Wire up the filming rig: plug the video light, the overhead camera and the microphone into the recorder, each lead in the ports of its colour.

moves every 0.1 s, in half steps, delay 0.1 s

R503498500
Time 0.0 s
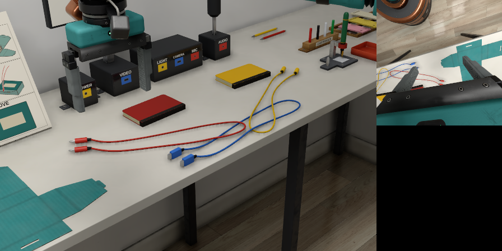C529 R471593432500600500420500440110

E510494
E536478
E570457
E599439
E613431
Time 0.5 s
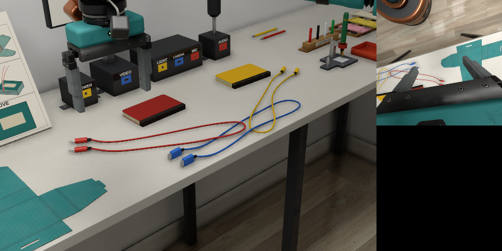C529 R471593432500600500420500440110

E605436
E577453
hold
hold
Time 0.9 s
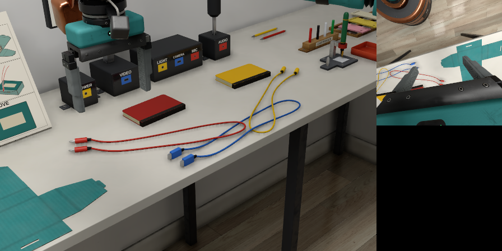C529 R471593432500600500420500440110

hold
hold
hold
hold
hold
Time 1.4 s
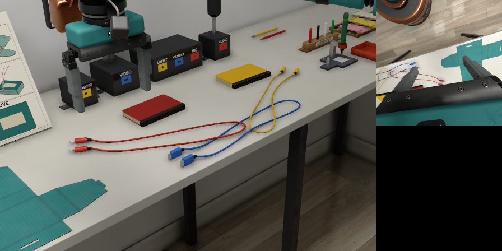C529 R471593432500600500420500440110

E501509
E503533
E507566
E511601
E514627
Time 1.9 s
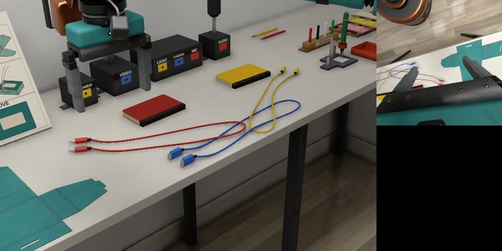C529 R471593432500600500420500440110

E515640
E515636
E512617
E509585
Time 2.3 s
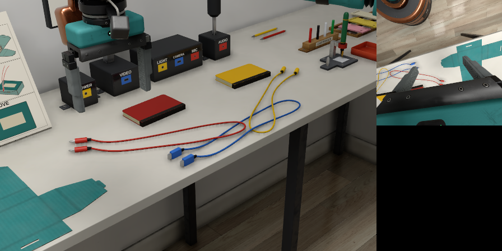C529 R471593432500600500420500440110

hold
hold
hold
hold
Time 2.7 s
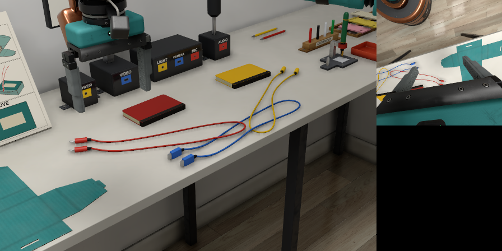C529 R471593432500600500420500440110

hold
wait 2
R500502510503496502460
R495508524506490505460
R487522548510480510460
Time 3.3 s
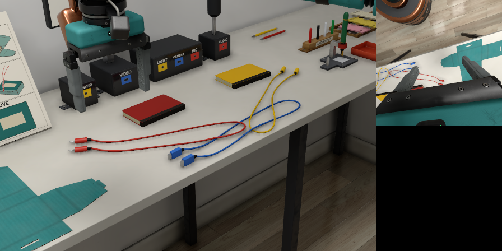C529 R470593432500600501420500440096

R477532568515472514460
R472542585517464517460
R469544592518462519500
R468546595519460521500
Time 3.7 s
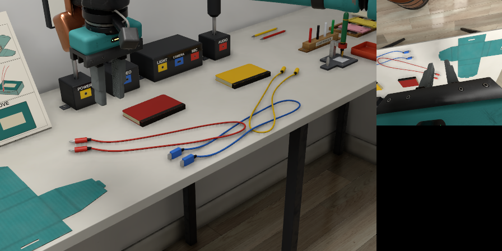C529 R466599443492599508431500428027

R465546596519460524500
R466546594517458525500
R464546594514458527500
R465546595513458528500
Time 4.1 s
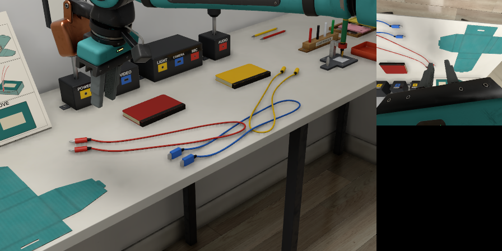C529 R460607459477596513449500414027

R465546594513460527500
R466546593511460528500
R465546591509460529500
R465546592508460529500
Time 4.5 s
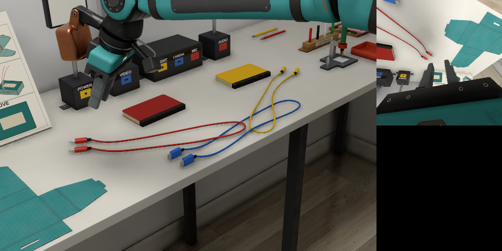C529 R454615474460591511471499404027

R464546590506460529500
R465546589504460530500
R466548586502460530500
R469548579503462528500
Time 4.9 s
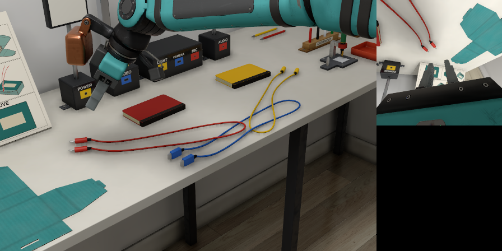C529 R448623489444583503494499400027

R472546571501466526500
R479542558500474520500
R485538543499480516500
R491532527499486510500
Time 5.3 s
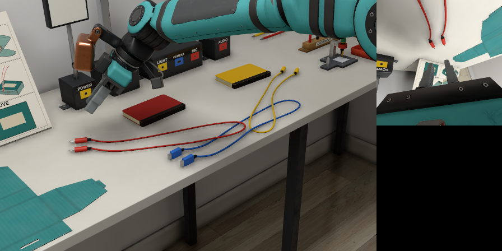C529 R443631501434575491512499401027

R496528516
R499520508499496504500
R500514502
R500508500
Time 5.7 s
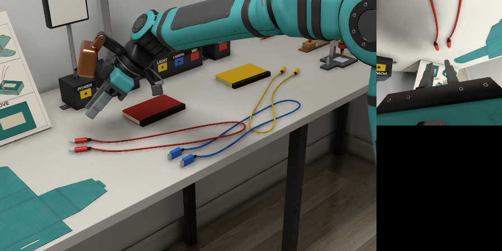C529 R442636504432572488517500402027

hold
hold
hold
R502498498
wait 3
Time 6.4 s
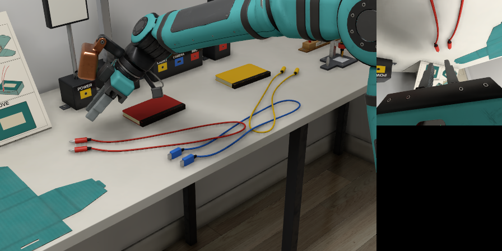C529 R442637504432572488517500402027

hold
R502494498
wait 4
R498506498
R494516497
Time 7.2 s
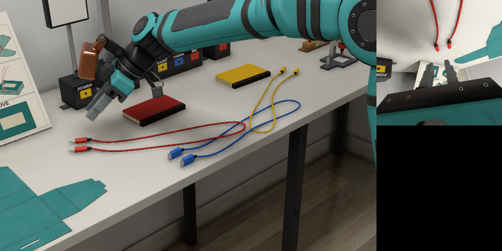C529 R442636504432572488517500402027

R484536497
R476552496
R472564495500498500500
R472566495
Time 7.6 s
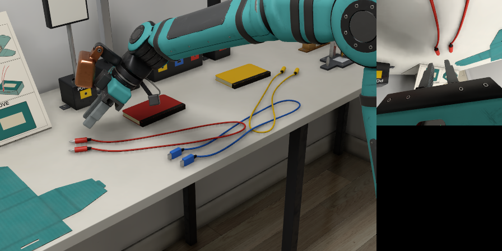C529 R440643503432572488517500402027

R480554496
R488536498
R496518497
hold
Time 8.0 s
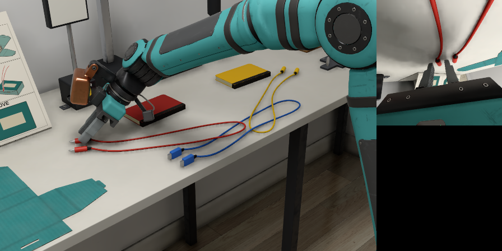C529 R436652503432572487518500402027

hold
hold
R502498500500500500473
hold
hold
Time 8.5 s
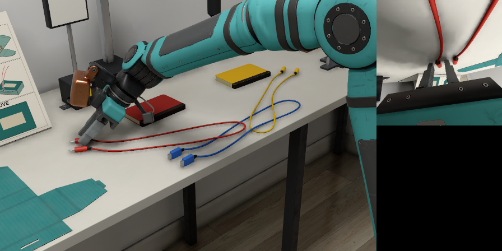C529 R436652503432572487518500402021

hold
R500496498
R502486498
R506470501
R516442511502504500500
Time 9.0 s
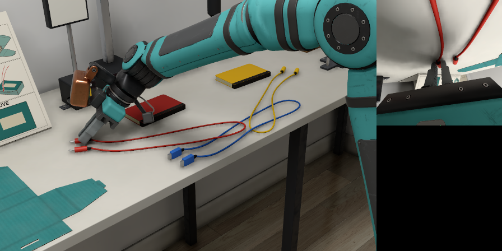C529 R436652503432572487518499402011

R530420524502508500500
R551410544500512500500
R573414563500518500500
R587430580500522500500
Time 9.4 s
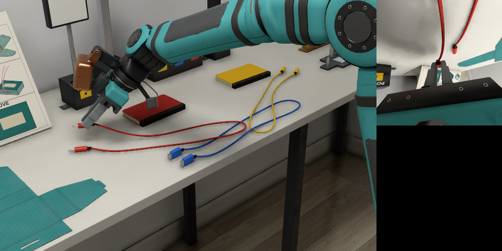C529 R440642506431572490515500401011

R595446591500526500500
R600460594500526500500
R603468598500528500500
R604474598502528500500
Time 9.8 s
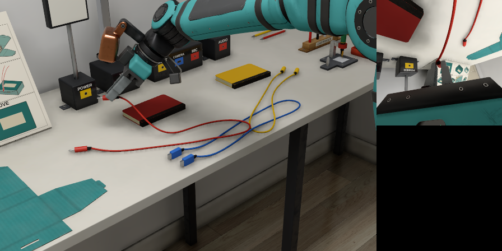C529 R454632520430572498502499400011

R604476600502528498500
R604480600502528498500
R604482600502528498500
R604486599500530500500
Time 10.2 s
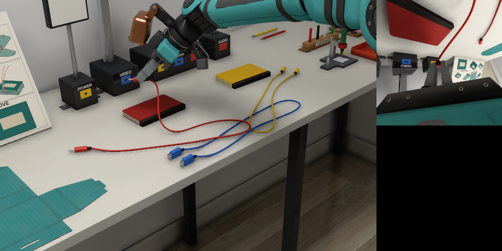C529 R471628536431572509486500401011

R605488599500530500500
R603490598500530500500
R605492598502528499500
R604494600502528499500
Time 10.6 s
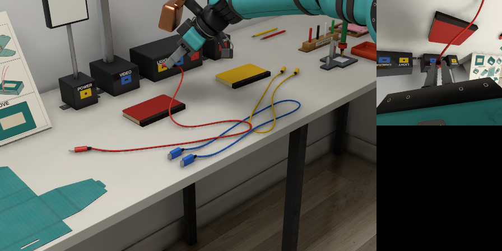C529 R488626553434572520470499405011

R605496599502530499500
R606500600502530499500
R605502598502530499500
R606510597502530499500
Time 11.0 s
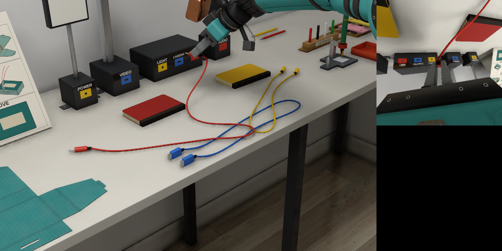C529 R506626569438572531455499411011

R606516597500530500500
R605522595500532500500
R602528595500532500500
R596538594500530497500
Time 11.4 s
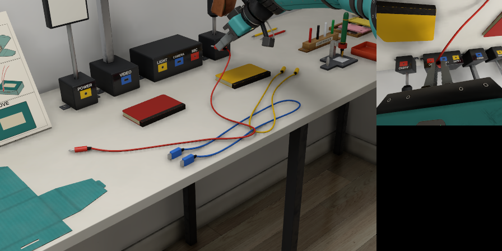C529 R523628586443572541441499419011

R588542591502528499500
R568546584502524499500
R549544575501520499500
R525538561501514499500
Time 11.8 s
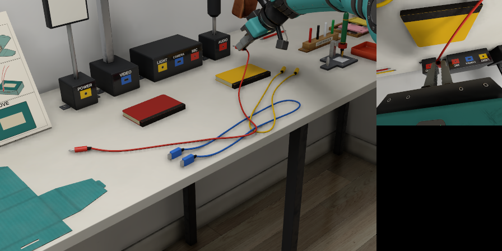C529 R538635601451572549429499430011

R507530548501510499500
R498524533
R493516523
R491510516500502500500
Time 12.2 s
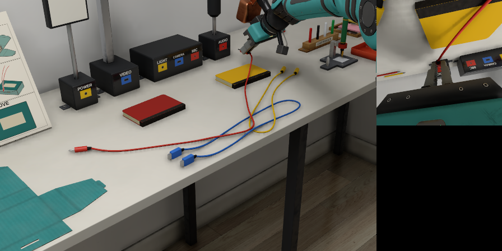C529 R541641610455572552424500435011

R494506510
R493502505
hold
hold
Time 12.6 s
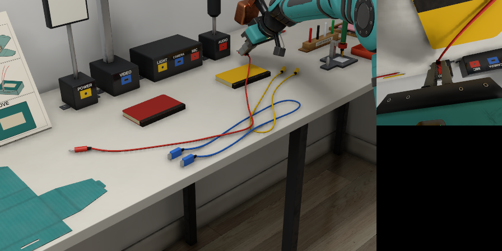C529 R540643613455572553424500435011

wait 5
R497496497
hold
hold
hold
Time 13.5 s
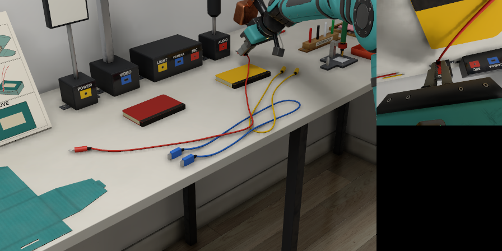C529 R539643613455572553424500435011

hold
R493498505
R487498515
R474500533500498500500
R464500546
R461500549
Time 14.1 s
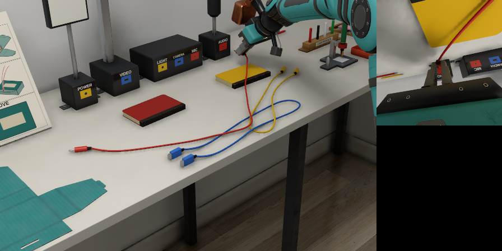C529 R538644615455573552424500435011

R464498543
R474496530
R482494521
R486496517
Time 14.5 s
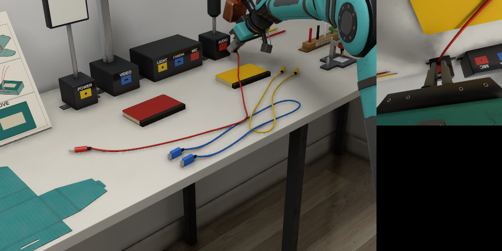C529 R532644623455573552424500435011

R485496514
R484496515
R483496517
R482498518
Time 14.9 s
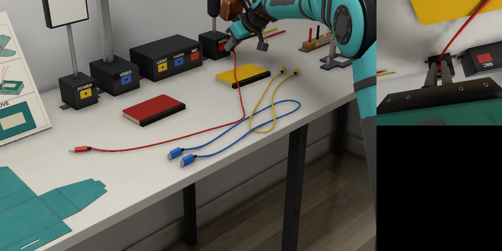C529 R530644626455573552424500435011

R482498518
R483498517
hold
R493498505
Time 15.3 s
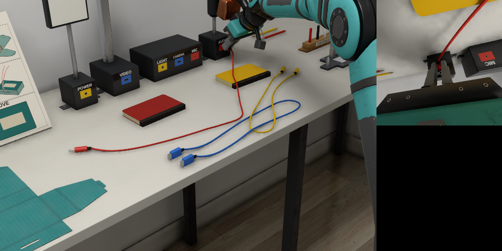C529 R528644627456574551424499435011

R498498499
R501498496
R502498494
R501498493502498501500
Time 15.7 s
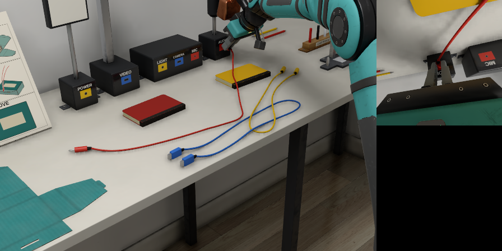C529 R528644627455573552424500435011

hold
R500496494
hold
hold
R500496494500500500516
